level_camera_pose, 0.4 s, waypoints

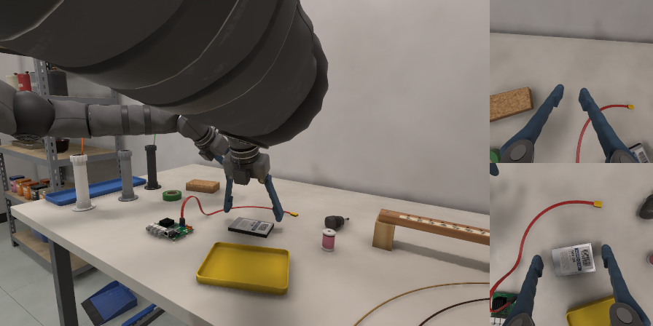R 25 254 629, 14 93 35, 93 0 -37, 124. L -24 197 838, 51 67 54, 72 0 -69, 34. Camera 300, 0 20 98, 100 -2 0
R506564407514593535593500463124 L494549460551567554572500431034

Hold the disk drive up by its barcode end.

R506568407513593535593500464111
